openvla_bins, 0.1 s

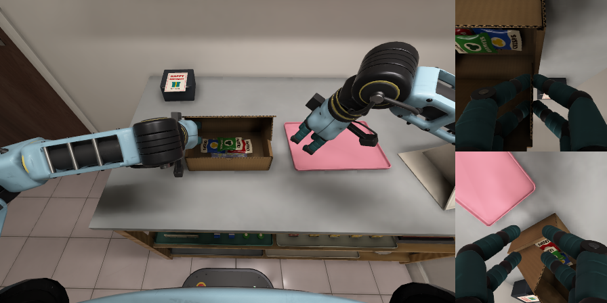R 190 -36 486, -13 31 94, -62 71 -32, 24, tips 19 -20 131, 19 20 131, -19 20 131, -19 -20 131. L -108 -53 536, 1 -17 99, -100 1 1, 0, tips 19 7 130, 19 -5 130, -19 -5 131, -19 7 131. Base. Head 1 55. Camera 1342, 0 -58 -82

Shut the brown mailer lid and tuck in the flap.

122 116 110 112 117 95 54 128 128 128 128 128 128 128 128 128 128 128 128 128 128 128 128 128 128 1 128 128 128 128 127 129 128 128 128 128 128 128 128 128 128 128 128
